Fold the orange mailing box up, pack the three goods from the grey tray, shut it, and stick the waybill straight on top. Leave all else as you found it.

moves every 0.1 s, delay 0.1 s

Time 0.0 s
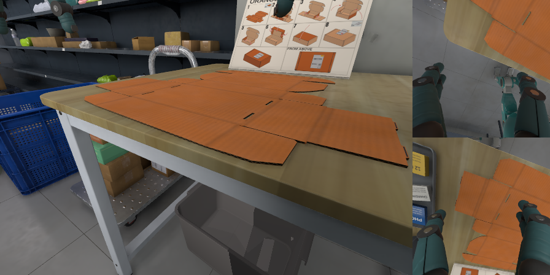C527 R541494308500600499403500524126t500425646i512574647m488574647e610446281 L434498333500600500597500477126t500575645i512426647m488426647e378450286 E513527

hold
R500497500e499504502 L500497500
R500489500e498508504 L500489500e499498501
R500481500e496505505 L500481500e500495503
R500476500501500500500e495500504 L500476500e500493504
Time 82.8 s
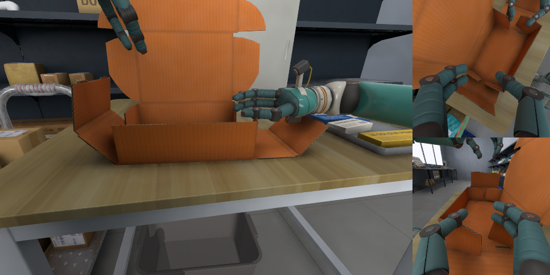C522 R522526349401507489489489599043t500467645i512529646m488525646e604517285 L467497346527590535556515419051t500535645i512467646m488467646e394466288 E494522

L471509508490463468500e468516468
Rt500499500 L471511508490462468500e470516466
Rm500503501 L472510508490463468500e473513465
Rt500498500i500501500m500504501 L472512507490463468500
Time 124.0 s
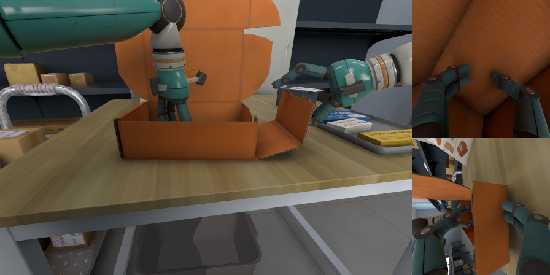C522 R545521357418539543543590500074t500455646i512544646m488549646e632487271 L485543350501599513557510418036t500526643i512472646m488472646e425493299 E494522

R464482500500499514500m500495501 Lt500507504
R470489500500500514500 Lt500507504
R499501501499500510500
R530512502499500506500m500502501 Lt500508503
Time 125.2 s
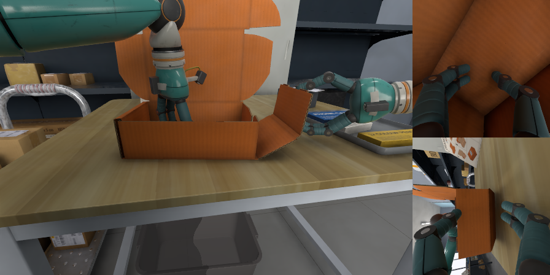C522 R557530357412521542523597500072t500455646i512544646m488544647e628509261 L485543350501599513557510418038t500527645i512472646m488472646e425493299 E494522

R474503501 Lt500511503
R490501501
hold
Lt500511503
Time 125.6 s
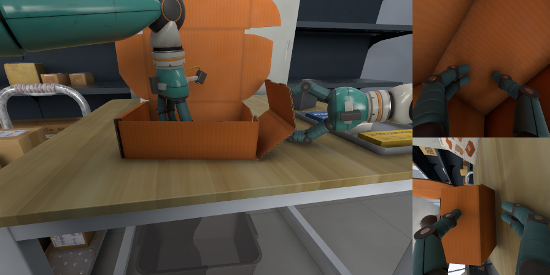C522 R547532357412521542524597500072t500455646i512544646m488544647e626512264 L484543350501599513557510418039t500528645i512472646m488472646e425493299 E494522

hold
Lt500512503
R499501502t500504500i500496500m500496500
R491499501500501498500t500505500i500495500m500495500
R483496501499502495500t500505500i500495500m500495500
R481490504500503493500t500505500i500496500m500495500
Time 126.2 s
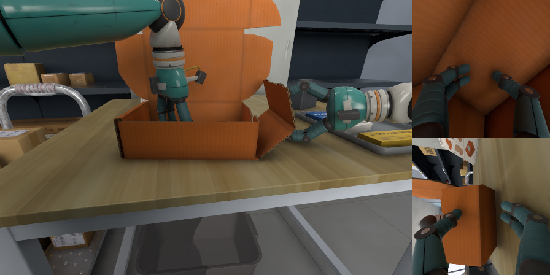C522 R546532357412522543525597500068t500457646i512541646m488542647e626511264 L484543350501599513557510418039t500528645i512472646m488472646e425493299 E494522

R483486507501504491500t500504500i500497500
R482485507501504488500t500514498i500489499m500489499
R480487507501504485500t500523495i500482497m500483497e503440530
R481491507501503484500t500499500i500501500m500501500e497441530
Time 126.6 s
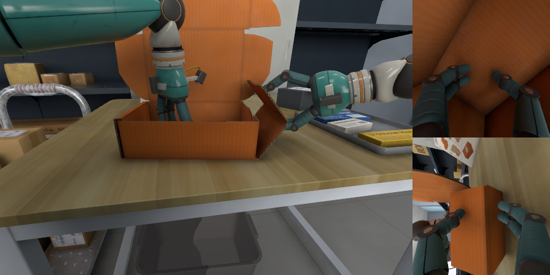C522 R537526359420535548540592500050t500467645i512533646m488534646e629490275 L484543351501599513557510418039t500528645i512472646m488472646e425493299 E494522

R485494505500503485500t500490502e492451526
R487497504500502485500m500510502e490471520
R487498504500502485500t500491501m500507501e489494516 Lt500511502
R485499506501502484500e486518515
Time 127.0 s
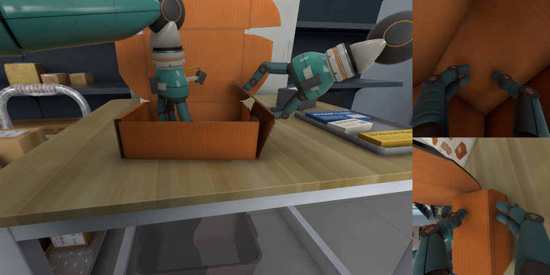C522 R531524360429549551557582500055t500463646i512535646m488536647e626477283 L484543351501599513557510419039t500529645i512472646m488472646e425493299 E494522

R482500507502503482500e480539516 Lt500510502
R481501508503505480500t500501499i500499500m500499499e470547520
R485506506504505478500t500507499i500495500m500494499e465540522 Lt500510503
R491512504504504477500e466530519
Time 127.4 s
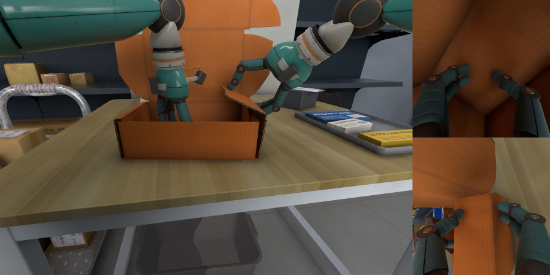C522 R524523362447564555576564499063t500459646i512537646m488542647e618489290 L484543351501599513557510419039t500529645i512472646m488472646e425493299 E494522

R496516503505503477500m500494500e469526514 Lt500510503
R498520501506503479500t500506500i500496500m500494500e471528509
R501522500507503479500t500506500m500495500e474530504
R504522500507503478500i500496500m500495500e474527502 Lt500509503
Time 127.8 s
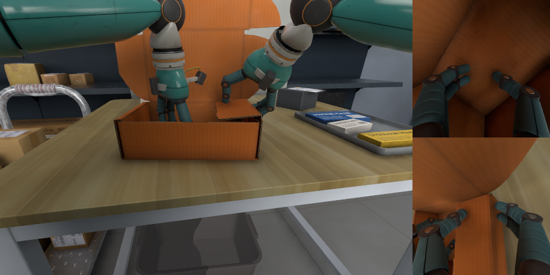C522 R523530363475573564594533499050t500466645i512531646m488535646e602504296 L484543351501599513557510418039t500528645i512472646m488472646e425493299 E494522

R506518503507502478500t500505500i500496500m500495500e476522502
R507512506506501480500t500492500i500507500m500504500e480517502
R506507506504501486500t500491500e487510501
R503504504502501494500t500491500
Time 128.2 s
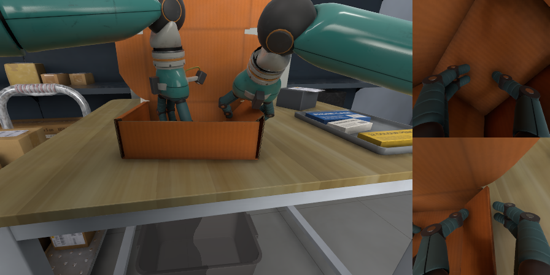C522 R525535364497570571600505499050t500465645i512531646m488533646e594511297 L485543351501599513557510418039t500528645i512472646m488472646e425493299 E494522

R501503502t500495500
hold
hold
Rt500501500 L500501501500500500500
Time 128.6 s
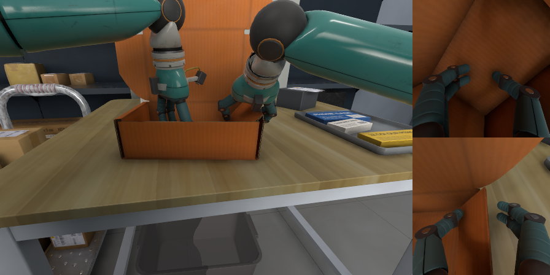C522 R526536364500569572600502498062t500458645i512536646m488536646e593512297 L485543350501599513557510418039t500528645i512472646m488472646e425493299 E494522

Rt500502500
R500500501t500503501
Rt500504501 Lt500504501
Rt500505501 Lt500503501
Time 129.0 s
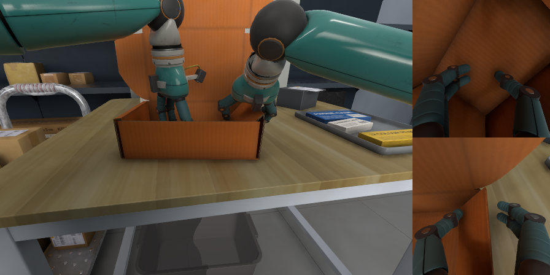C522 R526536364500570572600502498061t500458645i512537646m488536646e593512296 L484542350502599512557509418044t500533647i512472646m488472646e425493298 E494522

Lt500502500
Rt500505500 Lt500501500
L499506500t500499500
R501502501e498505498 L498513499501499502500t500499500
